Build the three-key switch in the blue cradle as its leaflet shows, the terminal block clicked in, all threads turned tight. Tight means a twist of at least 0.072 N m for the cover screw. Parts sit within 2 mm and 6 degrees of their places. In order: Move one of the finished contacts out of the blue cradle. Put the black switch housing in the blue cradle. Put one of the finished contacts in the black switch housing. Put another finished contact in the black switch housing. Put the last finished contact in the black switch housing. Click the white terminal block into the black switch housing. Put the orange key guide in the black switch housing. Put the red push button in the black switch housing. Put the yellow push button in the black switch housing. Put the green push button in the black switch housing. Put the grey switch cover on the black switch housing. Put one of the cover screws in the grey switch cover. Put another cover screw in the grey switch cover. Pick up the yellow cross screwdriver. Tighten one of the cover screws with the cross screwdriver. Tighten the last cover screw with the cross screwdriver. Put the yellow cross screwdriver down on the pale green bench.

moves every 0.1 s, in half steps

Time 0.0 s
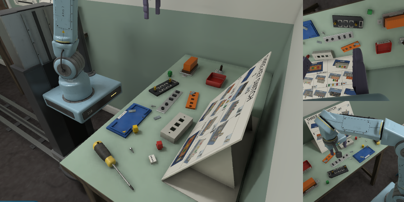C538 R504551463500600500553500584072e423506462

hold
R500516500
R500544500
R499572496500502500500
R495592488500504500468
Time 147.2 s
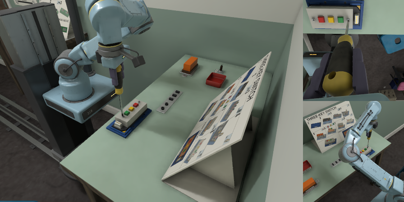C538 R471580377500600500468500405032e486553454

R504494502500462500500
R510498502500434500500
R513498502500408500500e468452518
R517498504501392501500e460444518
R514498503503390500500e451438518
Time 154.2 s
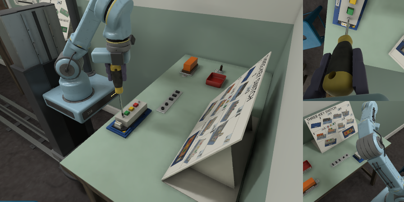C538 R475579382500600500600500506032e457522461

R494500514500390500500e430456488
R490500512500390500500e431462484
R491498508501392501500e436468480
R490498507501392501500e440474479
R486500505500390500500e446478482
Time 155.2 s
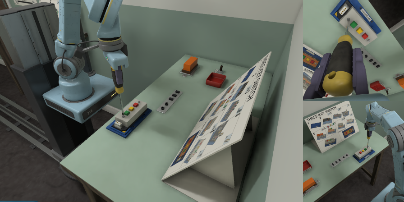C538 R469579384500600500447500585032e429508452

R492500491500408500500
R495500491500422500500
R496504493500444500500
R499508496500472500500
R500508500
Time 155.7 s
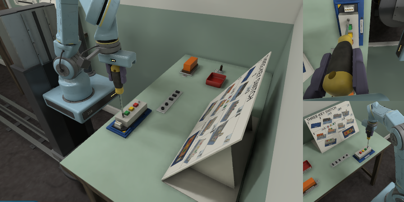C538 R468580383500600500408500539032e427508450

R500508500
R500508500
R500506500
R501506499501500501500
hold
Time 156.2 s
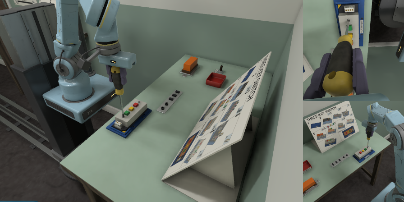C538 R468581382500600500408500538032e427508449

hold
R501506504500524500500
R501506507500550500500
R505506509500574500500
R509506510500592500500e519504515
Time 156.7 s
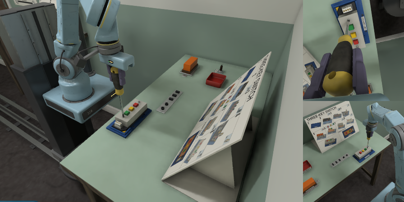C538 R468581384500600500425500566032e428508450

R511506509500600500500e525506518
R512506508500602500500e526506517
R514506503500598500500e528508515
R517506504499590501500e530510516
R514506501499580501500e532510514
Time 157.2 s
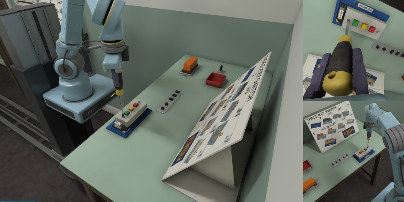C538 R471581385500600500505500600032e434510455

R510504499499574499500e532510514
R509504498499568499500
R507504496499564499500
R510504493500562500500
R499500501500488500500
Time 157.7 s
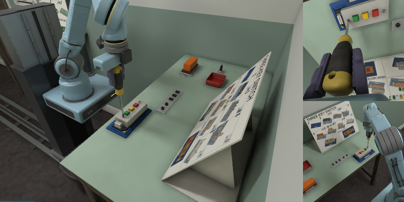C538 R473581385500600501562499578032e442513457

hold
hold
hold
hold
R503502500500512500500e514506503
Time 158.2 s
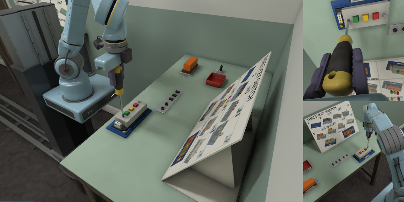C538 R473581385500600500549500587032e439512457

R504504499500524500500
R504506499500530500500
R503504494501534499500
R506506497500534500500
R503506497500528500500
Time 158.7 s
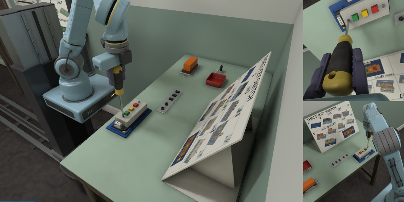C538 R474581384500600500570500571032e444514458

R503506497500518500500
hold
hold
hold
R497506503499488499500
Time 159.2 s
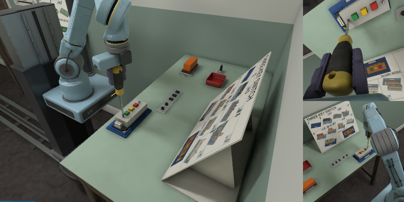C538 R474581384500600501575500566032e445515458

R497504503500476500500e490494501
R499502501500480500500
R500500500
R500498500
R500498500
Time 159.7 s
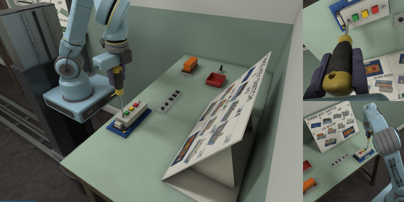C538 R474581385500600500567500575032e443514458

hold
hold
R500494500
R500488500
R500478500
R500474500500496500500
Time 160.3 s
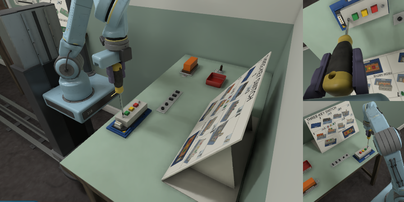C538 R474578385500600500567500575032e442513458

R501484507500480500500
R502496517500458500500
R506500527500430500500
R508500536500408500500e457484501
R511500542500402500500
